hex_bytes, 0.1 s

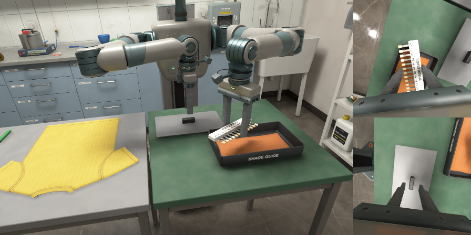R 28 440 872, 0 100 0, 12 0 -99, 46. L 175 420 666, 0 100 0, -60 0 80, 63. Base. Camera 524, -3 48 88, 100 5 0

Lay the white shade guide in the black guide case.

800800800800800800A3575D7D78018028098E688C800800800
